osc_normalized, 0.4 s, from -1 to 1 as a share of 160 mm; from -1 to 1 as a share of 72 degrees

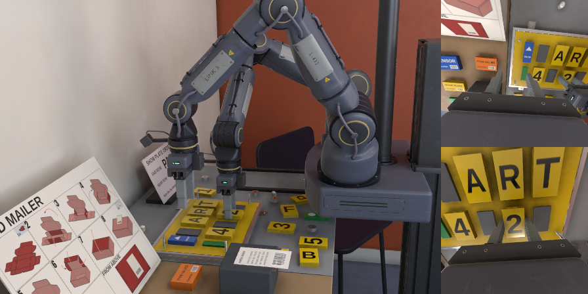R 382 121 833, 0 0 -100, -1 -100 0, 43. L 439 340 956, 0 0 -100, -1 -100 0, 51. Base. Camera 90 1421 1413, 22 -93 -28, -97 -22 -4

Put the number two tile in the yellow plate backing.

[-0.001, -0.001, -0.069, -0.002, -0.001, 0.001, 0.40, -0.002, -0.001, 0.001, 0.000, 0.000, 0.000, 0.07, 0.000, 0.000, 0.000]
